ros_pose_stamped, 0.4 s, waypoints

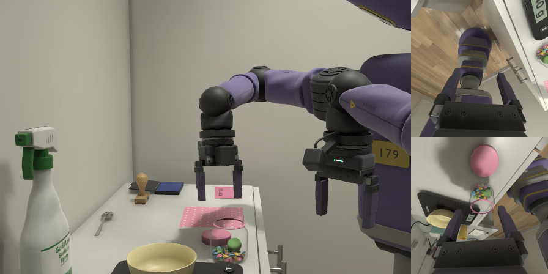R 234 -293 116, 11 20 -97, -96 28 -5, 67. L 225 -27 142, 0 0 -100, 0 -100 0, 68. Camera 795 326 352, -64 -76 -15, -76 65 0
right_pose: {position: {x: 0.2343, y: -0.2934, z: 0.1164}, orientation: {x: -0.598, y: 0.793, z: 0.046, w: 0.103}}
right_gripper: {position: 0.0667}
left_pose: {position: {x: 0.2250, y: -0.0268, z: 0.1419}, orientation: {x: -1.000, y: 0.000, z: 0.001, w: 0.001}}
left_gripper: {position: 0.0680}

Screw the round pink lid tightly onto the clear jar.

right_pose: {position: {x: 0.2129, y: -0.3276, z: 0.0707}, orientation: {x: -0.759, y: 0.651, z: 0.010, w: 0.018}}
right_gripper: {position: 0.0680}
left_pose: {position: {x: 0.2252, y: -0.0268, z: 0.1420}, orientation: {x: -1.000, y: 0.000, z: 0.000, w: 0.001}}
